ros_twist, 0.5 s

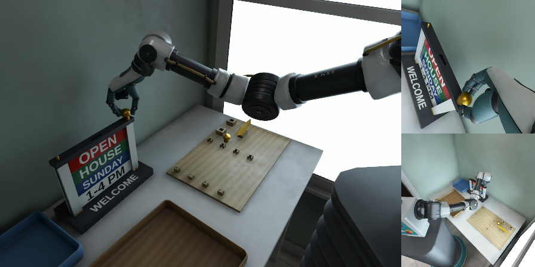R 570 -525 255, -1 0 -100, 100 -4 -1, 23, tips 14 29 124, 24 67 125, 6 66 125, -10 40 65, -22 39 59. Base. Camera 438 218 698, -11 -81 -58, -99 11 3

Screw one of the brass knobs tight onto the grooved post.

twist: {linear: {x: -0.001, y: 0.002, z: -0.002}, angular: {x: -0.01, y: 0.00, z: -1.95}}
gripper: {position: 0.005}
thumb: {thumb_x: 0.004, thumb_y: 0.018, thumb_z: -0.008}
index: {index_x: -0.002, index_y: -0.014, index_z: -0.005}
middle: {middle_x: -0.001, middle_y: -0.012, middle_z: -0.004}
ring: {ring_x: 0.001, ring_y: -0.001, ring_z: -0.005}
little: {little_x: 0.002, little_y: 0.002, little_z: -0.005}
cmd_vel: {linear: {x: 0.000, y: 0.000}, angular: {z: 0.000}}
